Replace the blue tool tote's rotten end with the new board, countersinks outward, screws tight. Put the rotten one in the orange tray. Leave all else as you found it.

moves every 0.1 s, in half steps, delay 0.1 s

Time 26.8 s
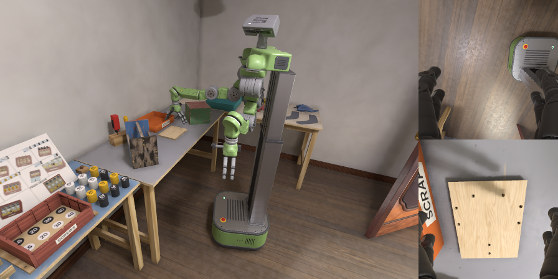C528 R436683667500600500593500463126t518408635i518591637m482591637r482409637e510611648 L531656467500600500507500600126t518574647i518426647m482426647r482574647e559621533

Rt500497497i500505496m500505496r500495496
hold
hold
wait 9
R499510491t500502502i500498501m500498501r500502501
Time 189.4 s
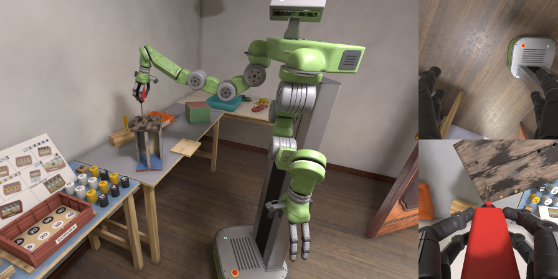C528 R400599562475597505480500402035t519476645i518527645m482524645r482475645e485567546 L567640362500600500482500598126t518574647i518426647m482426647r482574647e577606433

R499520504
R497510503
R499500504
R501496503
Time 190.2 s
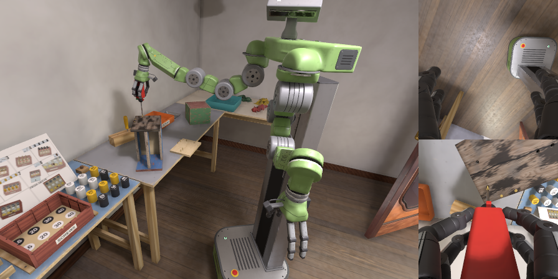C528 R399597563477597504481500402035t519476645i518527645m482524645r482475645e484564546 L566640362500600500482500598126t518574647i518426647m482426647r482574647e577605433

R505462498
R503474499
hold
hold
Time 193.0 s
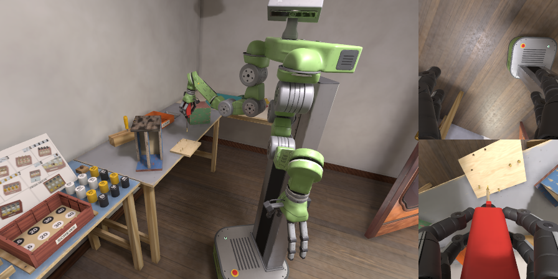C528 R467639606482597515435500424035t519476645i518527646m482524645r482475645e533607552 L566640362500600500482500598126t518574647i518426647m482426647r482574647e577606433

R560564534500512500500
R546564527500510500500
R528560518
R511548510503504499500e508514494
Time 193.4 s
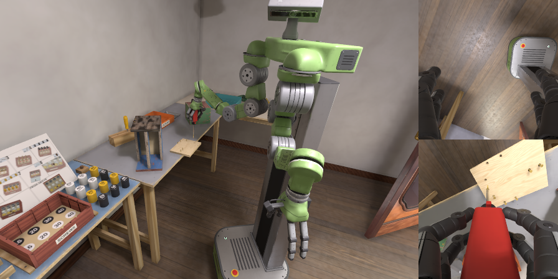C528 R478654612483597516430499429035t519476645i518527646m482524645r482475645e540614550 L566640362500600500482500598126t518574647i518426647m482426647r482574647e577606433

R503532503e504506495
R501516498
R501504498
hold
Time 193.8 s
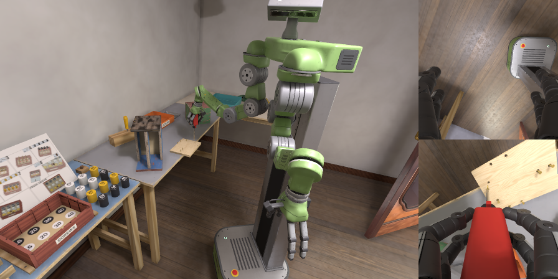C528 R478661613484597517429500430035t519476645i518527646m482524645r482475645e541616549 L566640362500600500482500598126t518574647i518426647m482426647r482574647e577606433

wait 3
R503496499
hold
hold
R504500495
R505506491
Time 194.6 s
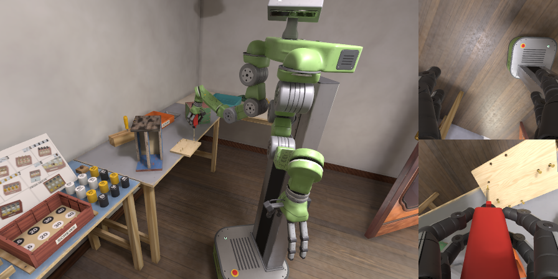C528 R478660613484597517429501430035t519476645i518527646m482524645r482475645e541616549 L566640362500600500482500598126t518574647i518426647m482426647r482574647e577606433

R505508491
R504506495
R503510499
R501518498
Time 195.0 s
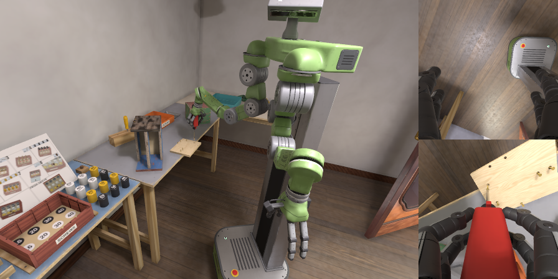C528 R479662612484597517429501430035t519476645i518527646m482524645r482475645e542617548 L566640362500600500482500598126t518574647i518426647m482426647r482574647e577606433

R501520498
R499518502498500499500
R488512511491500488500
R472506520483500475500
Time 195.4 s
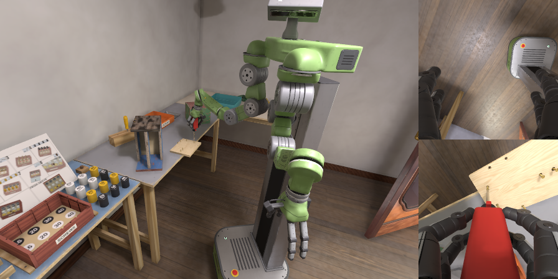C528 R478667612484597516429500430035t519476645i518527646m482524645r482475645e542619548 L566640362500600500482500598126t518574647i518426647m482426647r482574647e577606433

R461502527479500469500
R461506527477498469500
R462508525479498469500
R467504522483500471500
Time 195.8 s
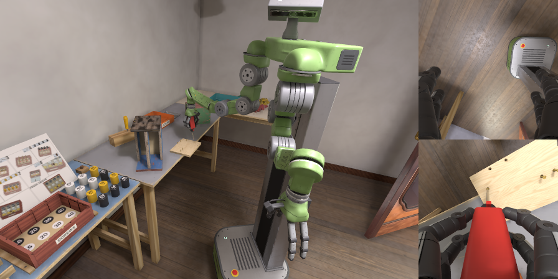C528 R472669617504600502430505429035t519476645i518527646m482524645r482475645e525609563 L566640362500600500482500598126t518574647i518426647m482426647r482574647e577606433

R478494514490500481500
R492484506
R503470497506500508500
R513454492512500519500
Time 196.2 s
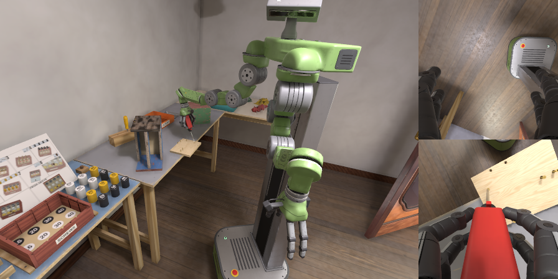C528 R467670620520598493431509428035t519476645i518527646m482524645r482475645e512599573 L566640363500600500482500598126t518574647i518426647m482426647r482574647e577606433

R522442485517500525500
R528436480518500527500
R530434481518500527500
R529442483515500522500
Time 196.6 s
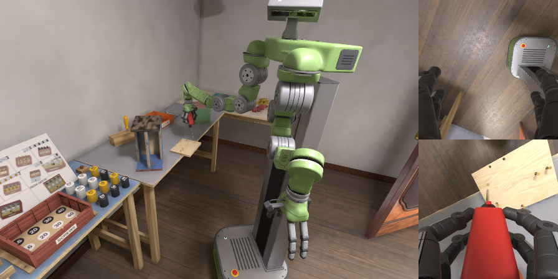C528 R470660618503600504430505429035t519476645i518527646m482524645r482475645e525605563 L566640362500600500482500598126t518574647i518426647m482426647r482574647e577606433

R519462490508502513500
hold
R500496500500500500500
hold
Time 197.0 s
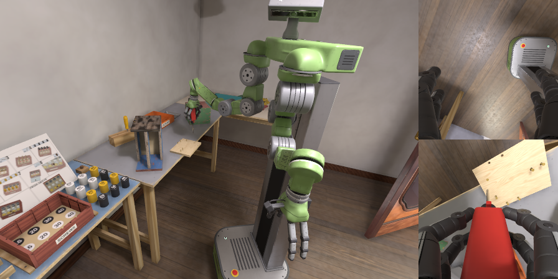C528 R474652615492599511429502430035t519476645i518527646m482524645r482475645e533608557 L567640362500600500482500598126t518574647i518426647m482426647r482574647e577606433

hold
R491480488500498500500
R476462477499494502500
R459440465501490503500
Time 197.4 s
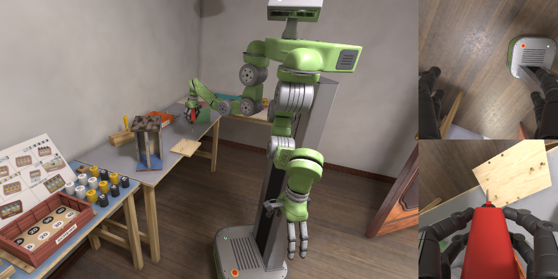C528 R473651615493599511429502429035t519476645i518527646m482524645r482475645e532608557 L566640362500600500482500598126t518574647i518426647m482426647r482574647e577606433

R448428456501486503500
R441418452502484505500
R441418452501486504500
R443418452501486504500
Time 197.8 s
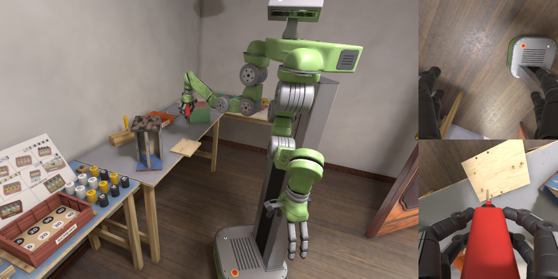C528 R462638607489599511436502423035t519476645i518527646m482524645r482475645e527602556 L566640362500600500482500598126t518574647i518426647m482426647r482574647e577606433

R443418452501486504500
R443420452501484504500
R439422451501484504500
R438424448501484504500
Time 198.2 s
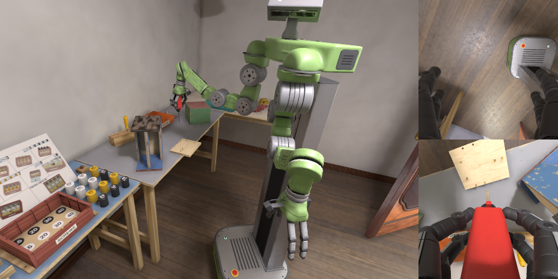C528 R449622597486598510445501417035t519476645i518527646m482524645r482475645e519592555 L566640362500600500482500598126t518574647i518426647m482426647r482574647e577606433

R436426448501484504500
R432432446501484504500e453442488 Le500502500
R429438443501484504500
R427444443501482504500
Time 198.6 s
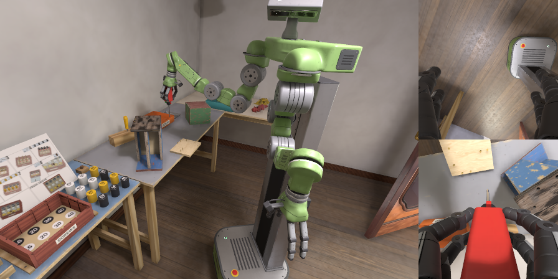C528 R435607586482598509454500411035t519476645i518527646m482524645r482475645e509581553 L566640362500600500482500598126t518574647i518426647m482426647r482574647e577606433

R423452441501482504500
R419462440501482503500
R416472439501480503500
R416484439501480504500
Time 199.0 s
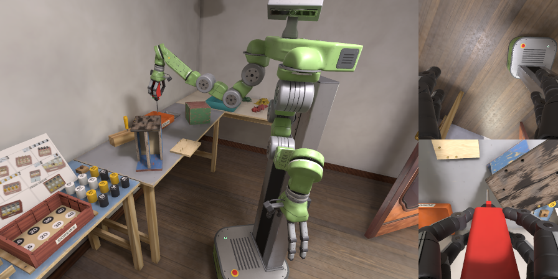C528 R420598575480598507465500406035t519476645i518527646m482524645r482475645e497571550 L566640362500600500482500598126t518574647i518426647m482426647r482574647e577606433

R416492439499480504500
R421496442499482504500
R427496449501484504500
R441504458501488504500
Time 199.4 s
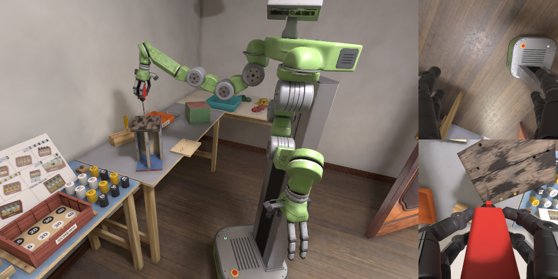C528 R400596561480598504480500402035t519476645i518527646m482524645r482475645e484562545 L566640362500600500482500598126t518574647i518426647m482426647r482574647e577606433

R457510470501490504500
R480516484
R495514496
R502510501
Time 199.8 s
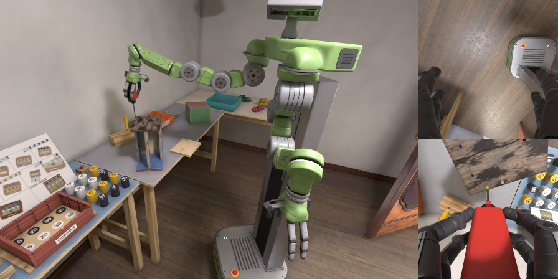C528 R390598554479598503487500401035t519476645i518527646m482524645r482475645e478555542 L566640362500600500482500598126t518574647i518426647m482426647r482574647e577606433

hold
hold
hold
hold
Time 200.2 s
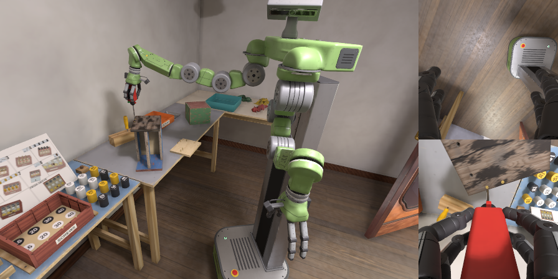C528 R389600554478597503487500401035t519476645i518527646m482524645r482475645e478557542 L566640362500600500482500598126t518574647i518426647m482426647r482574647e577606433

hold
R506494500
R509494499
hold
hold
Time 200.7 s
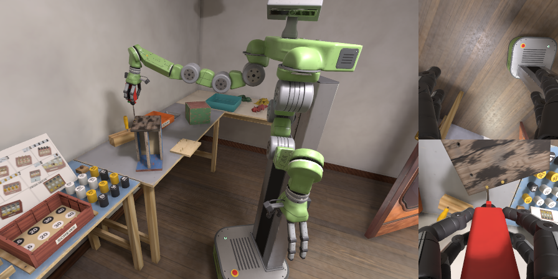C528 R390600554478597503487500401035t519476645i518527646m482524645r482475645e478558542 L566640362500600500482500598126t518574647i518426647m482426647r482574647e577606433

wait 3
R504496499
hold
R508498501
R510504501
R508510503
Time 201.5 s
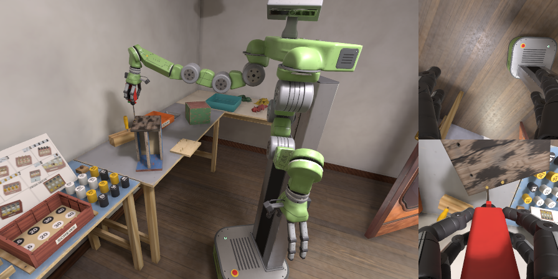C528 R390600554478597503487500401035t519476645i518527646m482524645r482475645e478558542 L566640362500600500482500598126t518574647i518426647m482426647r482574647e577606433

R506514500
R504522499
R504532499
R503540499499500497500
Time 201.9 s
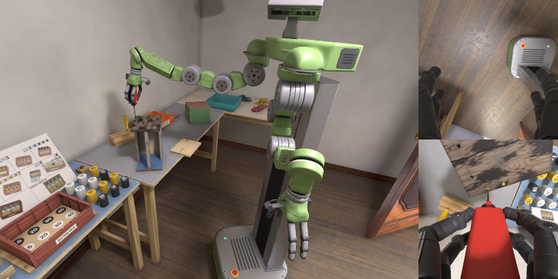C528 R390602555477597503487500401035t519476645i518527645m482524645r482475645e479560543 L567640362500600500482500598126t518574647i518426647m482426647r482574647e577606433

R500542500
hold
hold
hold
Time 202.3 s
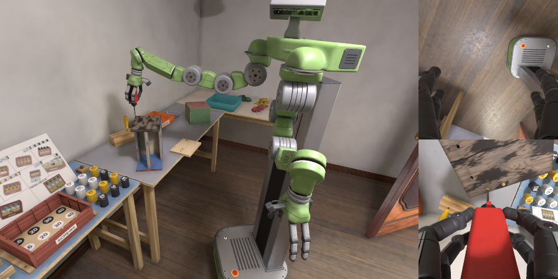C528 R391602554476597504486500401035t519476645i518527645m482524645r482475645e479561542 L567640362500600500482500598126t518574647i518426647m482426647r482574647e577606433

R499540502
hold
hold
hold
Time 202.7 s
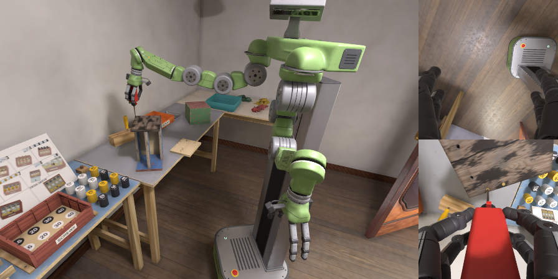C528 R391602554476597504486500401035t519476645i518527645m482524645r482475645e479561542 L567640362500600500482500598126t518574647i518426647m482426647r482574647e577606433

R500540500
hold
hold
hold
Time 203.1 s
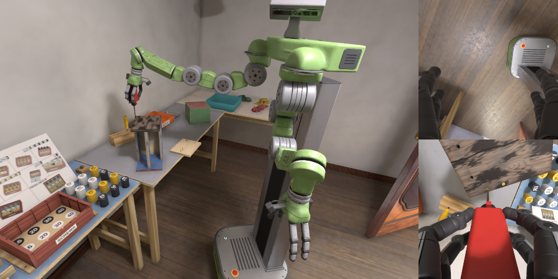C528 R391601554476597504486500401035t519476645i518527645m482524645r482475645e479561542 L567640362500600500482500598126t518574647i518426647m482426647r482574647e577606433

R499542502
R497542501
R497542501
R499542502
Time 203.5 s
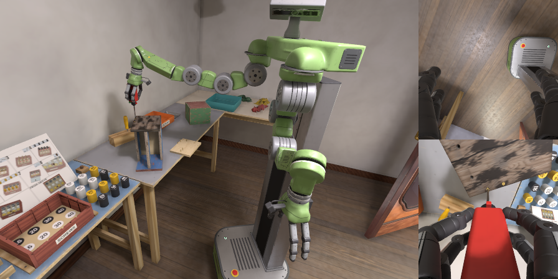C528 R391601554476597504486500401035t519476645i518527645m482524645r482475645e479561542 L567640362500600500482500598126t518574647i518426647m482426647r482574647e577606433

R499542502
R499542502
hold
R499542502
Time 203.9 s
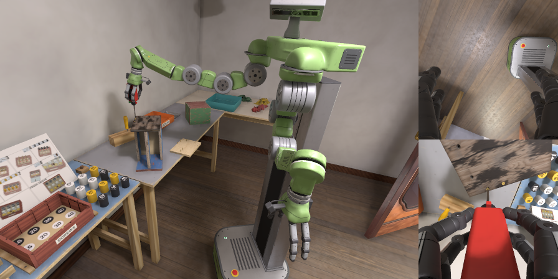C528 R391601554476597504486500401035t519476645i518527645m482524645r482475645e479560542 L567640362500600500482500598126t518574647i518426647m482426647r482574647e577606433

hold
hold
R497544501
R497542501
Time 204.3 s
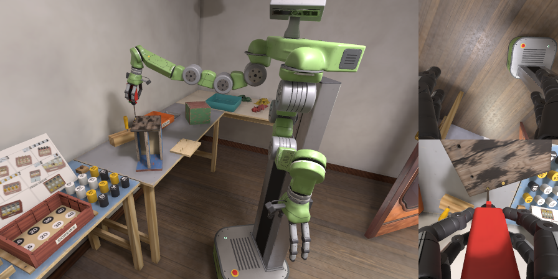C528 R391600554476597504486500401035t519476645i518527645m482524645r482475645e479560543 L567640362500600500482500598126t518574647i518426647m482426647r482574647e577606433

hold
hold
hold
hold
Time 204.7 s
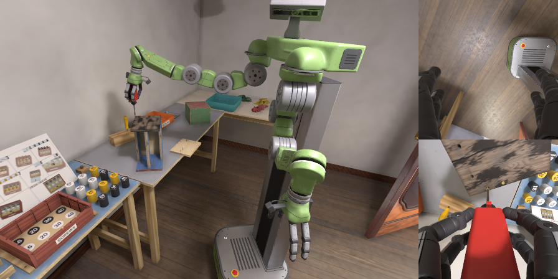C528 R391600554476597504486500401035t519476645i518527645m482524645r482475645e478559542 L567640362500600500482500598126t518574647i518426647m482426647r482574647e577606433

R499544502
hold
hold
hold
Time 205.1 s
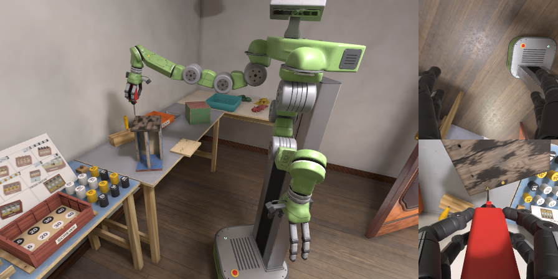C528 R391599554476597504487500401035t519476645i518527645m482524645r482475645e478559542 L567640362500600500482500598126t518574647i518426647m482426647r482574647e577606433

hold
hold
hold
R499534502
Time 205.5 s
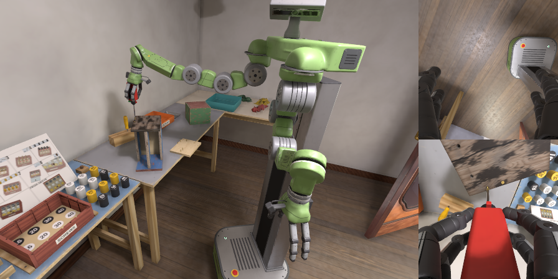C528 R391599554476597503487500401035t519476645i518527645m482524645r482475645e478560543 L567640362500600500482500598126t518574647i518426647m482426647r482574647e577606433

R499522502
R499512502
R501502503
R504498501
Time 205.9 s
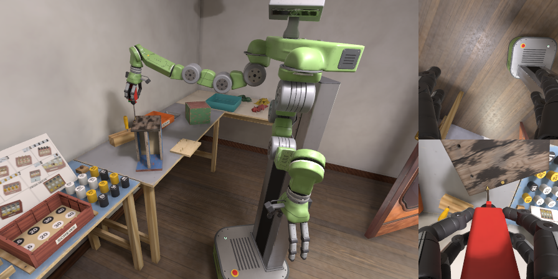C528 R390599554477597503487500401035t519476645i518527645m482524645r482475645e478558543 L567640362500600500482500598126t518574647i518426647m482426647r482574647e577606433

R506492500
R506482500
R506470500
R504462499
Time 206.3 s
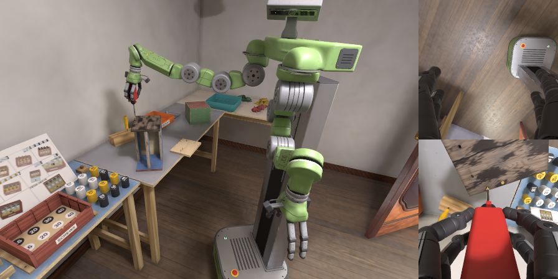C528 R390598555478598502487500401035t519476645i518527645m482524645r482475645e478557543 L566640362500600500482500598126t518574647i518426647m482426647r482574647e577605433

R505464498
R505476498
hold
hold
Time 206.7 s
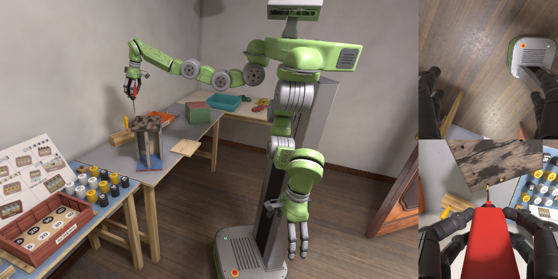C528 R390592555478598502487500401035t519476645i518527645m482524645r482475645e478552543 L566640362500600500482500598126t518574647i518426647m482426647r482574647e577605433

hold
hold
R508496501
R527496507500504500500
